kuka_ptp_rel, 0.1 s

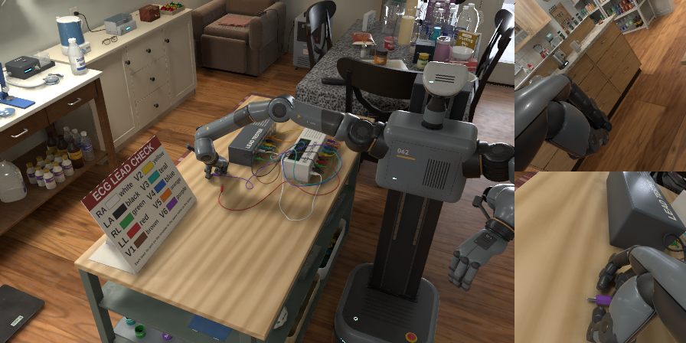R joints 50 106 -124 49 -53 73 -39, 107 -802 0, 0 -21 -98, -96 29 -7, 12, tips 17 27 107, 26 66 109, 6 44 75, -13 40 66. L joints 76 79 -55 117 82 -55 30, 613 139 293, 17 -10 -98, -83 52 -20, 0, tips 15 -42 121, 24 -52 125, 6 -51 125, -13 -51 121. Torso joints 569. Base. Camera 1496 10 1129, -75 -33 -57, -40 92 0

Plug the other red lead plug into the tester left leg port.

R: PTP_REL {A1 1.56, A2 1.48, A3 1.42, A4 0.67, A5 -2.38, A6 2.28, A7 1.29}
R: GRIP(11.5)
